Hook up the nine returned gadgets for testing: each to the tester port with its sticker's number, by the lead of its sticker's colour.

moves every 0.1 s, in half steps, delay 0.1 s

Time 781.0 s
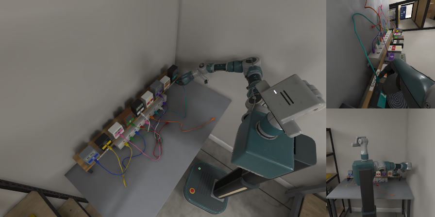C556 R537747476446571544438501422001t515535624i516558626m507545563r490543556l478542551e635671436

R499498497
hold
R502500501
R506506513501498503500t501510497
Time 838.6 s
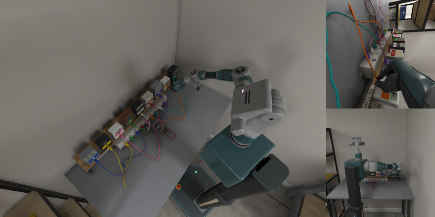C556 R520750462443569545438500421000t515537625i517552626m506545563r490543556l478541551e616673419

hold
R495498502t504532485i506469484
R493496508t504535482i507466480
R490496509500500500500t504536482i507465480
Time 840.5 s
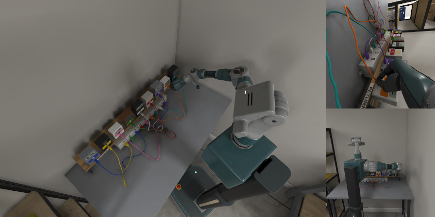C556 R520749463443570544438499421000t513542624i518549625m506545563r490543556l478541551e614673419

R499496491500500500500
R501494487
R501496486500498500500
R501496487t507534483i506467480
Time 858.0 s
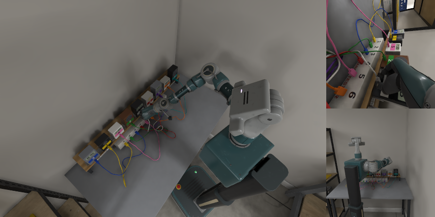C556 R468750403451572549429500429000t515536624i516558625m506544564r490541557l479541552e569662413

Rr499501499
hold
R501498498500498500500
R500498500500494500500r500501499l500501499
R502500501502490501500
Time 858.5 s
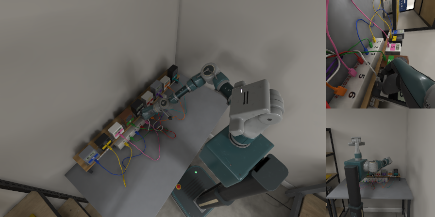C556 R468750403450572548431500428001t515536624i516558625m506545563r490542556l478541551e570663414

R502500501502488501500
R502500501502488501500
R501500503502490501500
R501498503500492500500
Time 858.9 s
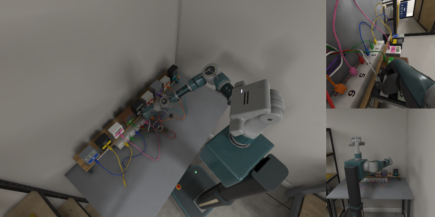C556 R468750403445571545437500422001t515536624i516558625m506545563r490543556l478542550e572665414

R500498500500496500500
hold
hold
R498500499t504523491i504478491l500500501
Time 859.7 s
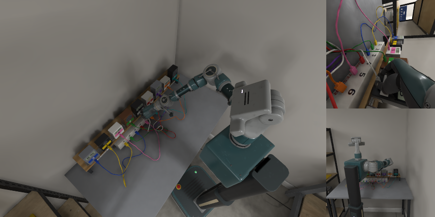C556 R468750404444571542439499421000t517537624i516558625m506545563r490543556l478542551e574667415

R493500512504502500500
R491502512512502492500
R488500513511502494500
R490498515
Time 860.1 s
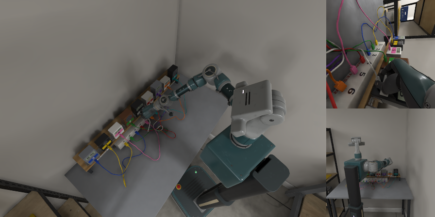C556 R468750404446571544440504420000t518537624i516558625m506545563r490543556l478542551e570663414

R491498516499502504500t502531485
R491498518495504507500
hold
Rt501530486
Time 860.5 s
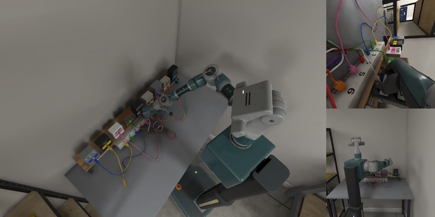C556 R468750404444572542439500421000t518538624i516559626m506545563r490543556l478542551e572666414

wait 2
R490496513
R488496513t500530486
R487496512
R489496511
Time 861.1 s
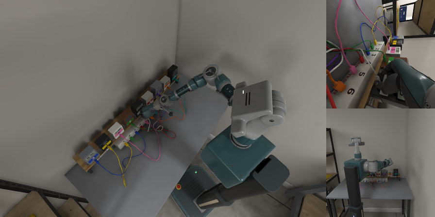C556 R468750404445572543439500421000t518537624i516558625m506545563r490543556l478542551e572666414

R493496506502502501500
R497498501
R501498498
R502498494t500531485i507467482
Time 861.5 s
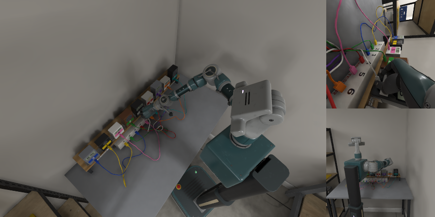C556 R468750404445571543439500421000t517537624i516558625m506545563r490543556l478542551e572665414

hold
R501498496500500500500
hold
R500498496
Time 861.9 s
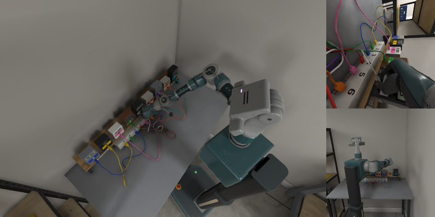C556 R468750404445571543439500421000t516537624i516558625m506545563r490543556l478542551e573665415

hold
hold
R500498494
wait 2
Rt500516494i503482493
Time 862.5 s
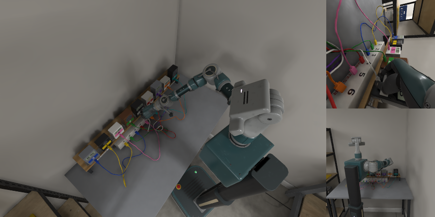C556 R468750404445571543438500421000t516536624i516558626m506545563r490543556l478542551e573665415

Rt501500500i500499500
Rt500499500i500501500
Rt500499500i500501500
Rt500499499i500502499
Rt500499499i500503499
Rt499492500i499508500m500499504r500500503l500498502
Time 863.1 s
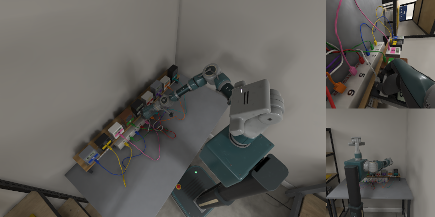C556 R468750403445571543439500421004t516533624i516560625m506545563r490543556l478542551e573665415

Rt499490500r500499504l500499503
Rt499493500m500498505r500498507l501498505
Rt500498500m500500506l500499504
Rr500500504
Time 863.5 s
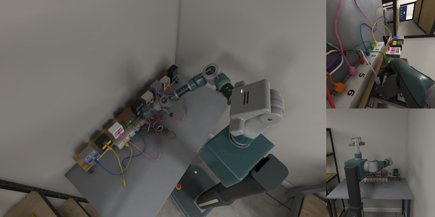C556 R468750403445571543439500421016t515524624i515568626m506543568r490541562l478540555e573665415

Rm500501504r500500502l500500502
Rr500500502
Rm500500502l501500502
Rm500500502r500500502
hold
R502488490l500499501
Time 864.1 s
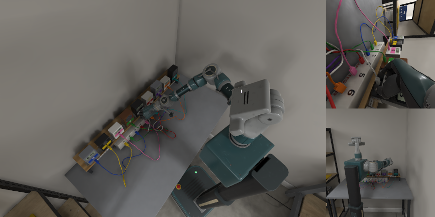C556 R468750403445571543439500421016t515525624i515568626m507543574r490541566l479540559e573665415

R507472477
R508462464
R507466455
R505478461
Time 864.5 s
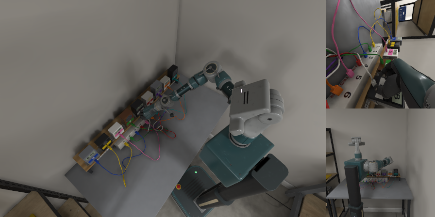C556 R469744398445571543439500421016t515525624i515568626m507543574r490541566l478539560e572657415

R502490479
hold
hold
hold
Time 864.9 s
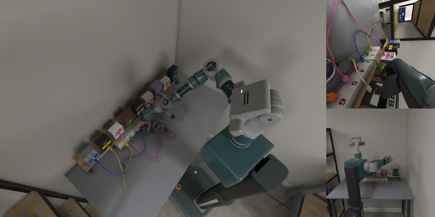C556 R470742395445571543438500421016t515525624i515568626m507543574r490541566l478539560e571656414

hold
R501500498
hold
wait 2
R516490487t500494500i500506500
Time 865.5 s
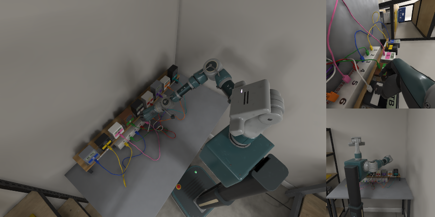C556 R470742395445571543439500421016t515525624i515568626m507543574r490541566l478539560e571656414

R534480475500502500500t500492500i500508500
R553472463498514499500i500507500
R568472454497530497500
R571476451496546494500
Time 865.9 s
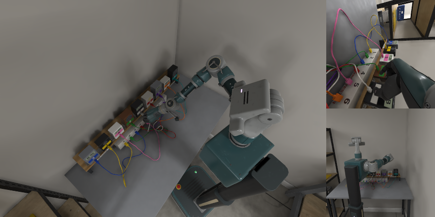C556 R481737389450572548430499428027t515518624i515576626m507543574r490541566l478539560e575649415

R566482453494556493500e491488496
R562488458491560494500e484510496
R559490461491560494500
R553492465493558495500
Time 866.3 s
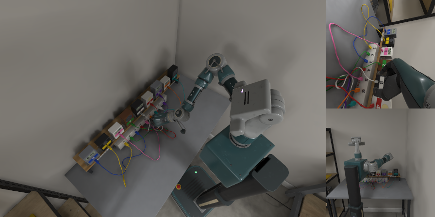C556 R496734380476577559407500463028t515517624i515576626m507543574r490541566l478539560e572649414

R548492467493554497500
R536494474494542500500e472522489
R524494482496528499500
R511496489498514499500
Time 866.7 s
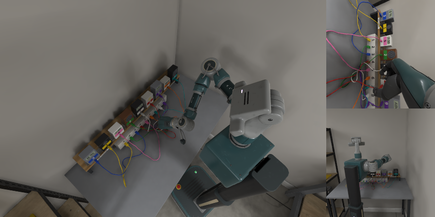C556 R505733375496580560400500493028t515517624i515576626m507543574r490541566l478539560e566653412

hold
hold
hold
hold
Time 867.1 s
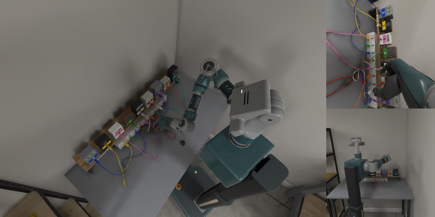C556 R505733375497580560400500495028t515517624i515576626m507543574r490541566l478539560e565654412

hold
hold
hold
hold
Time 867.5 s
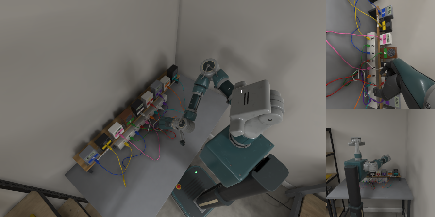C556 R505733375497580560400500495028t515517624i515576626m507543574r490541566l478539560e565654412

hold
hold
hold
hold
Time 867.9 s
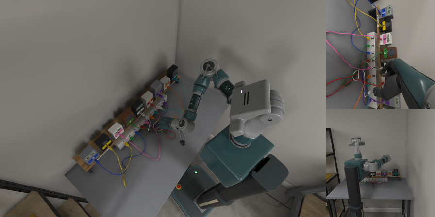C556 R505733375497580560400500495028t515517624i515576626m507543574r490541566l478539560e565654412

done
